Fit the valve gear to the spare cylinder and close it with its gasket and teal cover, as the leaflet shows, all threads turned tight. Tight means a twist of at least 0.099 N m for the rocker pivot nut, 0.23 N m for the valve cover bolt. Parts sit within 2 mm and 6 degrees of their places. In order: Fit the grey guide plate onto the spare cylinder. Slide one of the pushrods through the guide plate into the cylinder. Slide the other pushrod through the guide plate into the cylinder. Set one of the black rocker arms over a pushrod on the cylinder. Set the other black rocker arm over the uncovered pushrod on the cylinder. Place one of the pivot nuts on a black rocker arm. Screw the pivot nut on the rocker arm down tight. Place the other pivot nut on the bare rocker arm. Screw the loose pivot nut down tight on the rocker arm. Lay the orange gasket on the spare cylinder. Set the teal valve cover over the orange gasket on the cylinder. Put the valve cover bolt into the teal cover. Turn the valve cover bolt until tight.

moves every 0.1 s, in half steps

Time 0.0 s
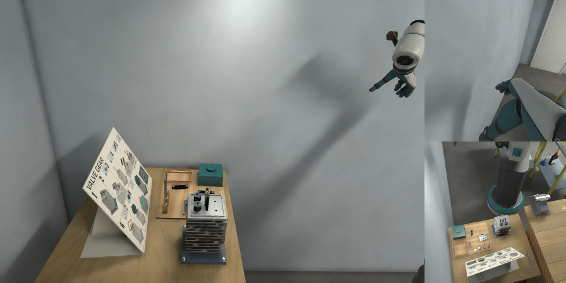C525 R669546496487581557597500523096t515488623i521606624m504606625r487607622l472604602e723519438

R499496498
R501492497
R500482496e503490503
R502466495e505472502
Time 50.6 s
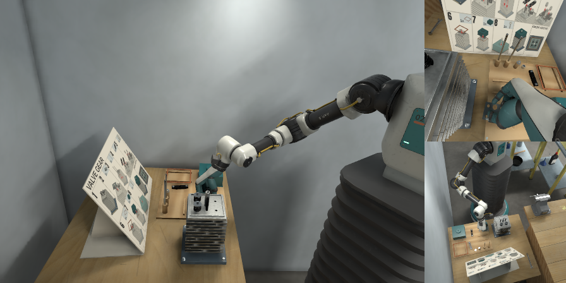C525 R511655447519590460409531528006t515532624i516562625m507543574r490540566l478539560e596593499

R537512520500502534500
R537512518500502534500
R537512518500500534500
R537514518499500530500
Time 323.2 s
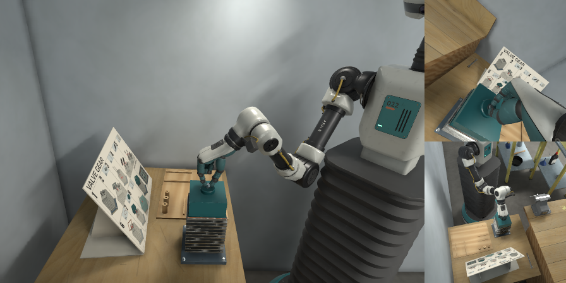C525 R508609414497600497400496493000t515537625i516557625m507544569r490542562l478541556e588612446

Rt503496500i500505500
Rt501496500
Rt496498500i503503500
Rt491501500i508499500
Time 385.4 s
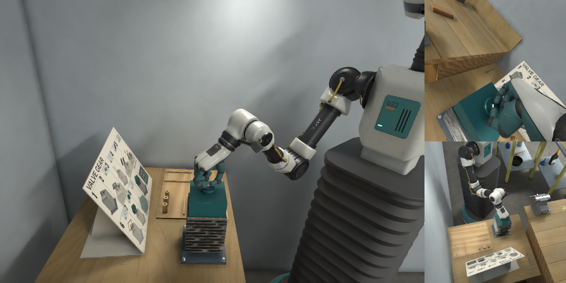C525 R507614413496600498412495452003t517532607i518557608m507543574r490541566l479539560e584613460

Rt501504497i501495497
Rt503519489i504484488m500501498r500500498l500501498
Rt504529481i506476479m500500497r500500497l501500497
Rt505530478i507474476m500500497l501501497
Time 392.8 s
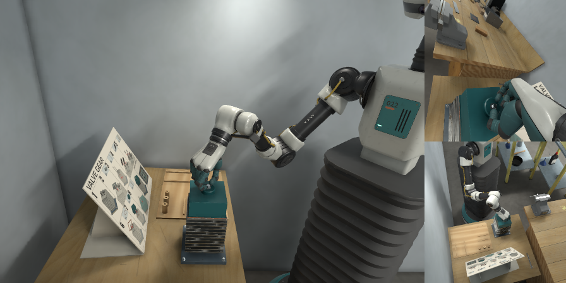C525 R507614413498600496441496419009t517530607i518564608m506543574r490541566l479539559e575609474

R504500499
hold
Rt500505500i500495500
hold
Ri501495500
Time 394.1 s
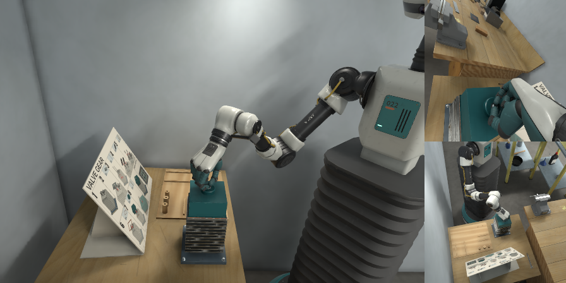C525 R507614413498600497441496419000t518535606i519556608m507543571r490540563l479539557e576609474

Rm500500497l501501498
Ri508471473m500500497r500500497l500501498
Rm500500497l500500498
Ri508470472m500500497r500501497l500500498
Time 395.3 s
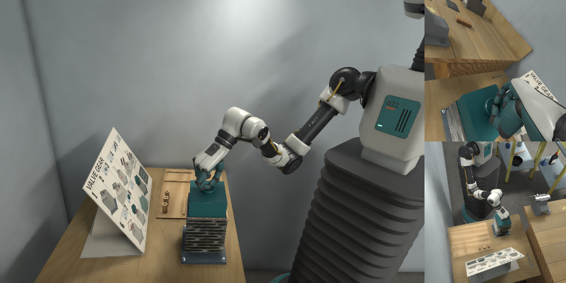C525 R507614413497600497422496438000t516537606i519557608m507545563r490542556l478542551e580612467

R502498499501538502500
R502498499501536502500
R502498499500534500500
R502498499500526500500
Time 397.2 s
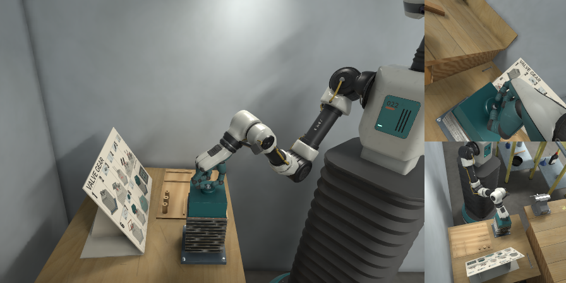C525 R507614413496600497409495460010t516529606i517565608m507543569r490541561l478540554e586614457

Rt501501500i500499500m500500504r500500504l500500503
Rm500500503l500500502
Rr500500502
Rl500500501
R502494499l500500501
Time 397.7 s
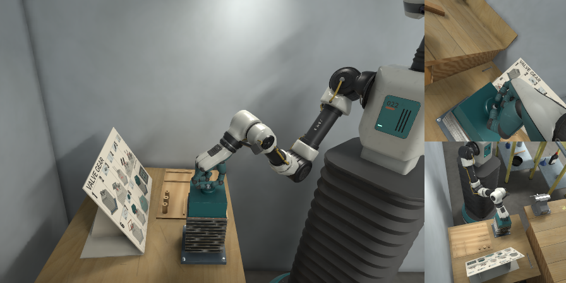C525 R507614413496600497409495460009t517530606i518564608m507543574r490540566l478540558e586614457

R502484499
R502472499
R504460500l501500501
R504450500
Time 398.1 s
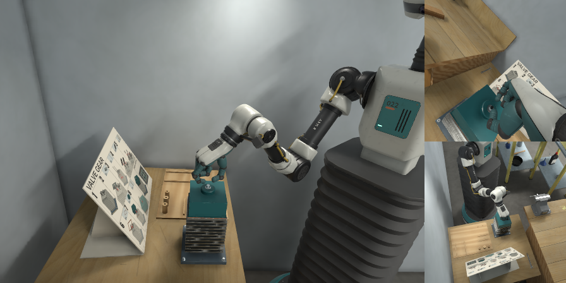C525 R507608413496600497409495460009t517530606i518564608m507543574r490540566l479540559e584612455

R502438499
R502428499
R502418499
R504420499
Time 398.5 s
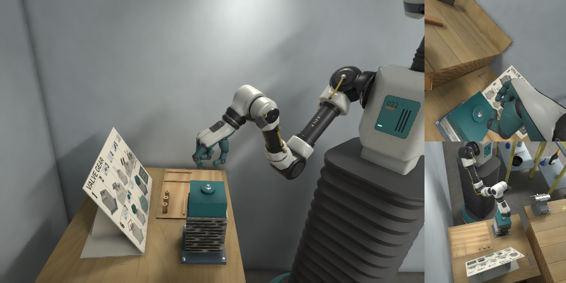C525 R507593413496600497409495460009t517530606i518564608m507543574r490540566l479540559e577607450

R504446499
hold
hold
hold
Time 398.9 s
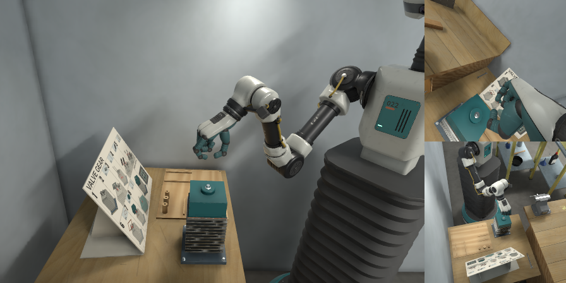C525 R507589413496600497409495460009t517530606i518564608m507543574r490540566l479540559e574604447

hold
hold
hold
hold
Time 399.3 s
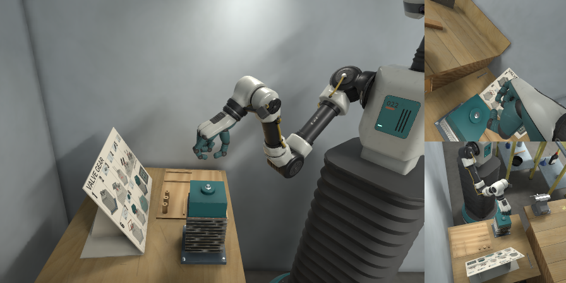C525 R507589413496600497409495460009t517530606i518564608m507543574r490540566l479540559e574604447

hold
hold
hold
hold
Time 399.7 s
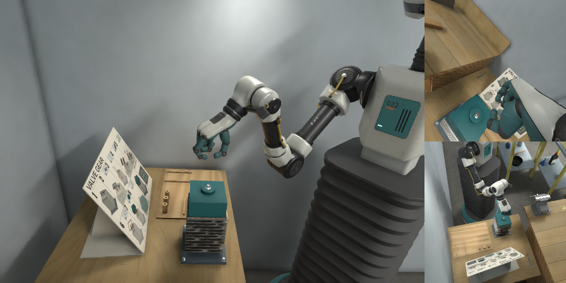C525 R507589413496600497409495460009t517530606i518564608m507543574r490540566l479540559e574604447

done
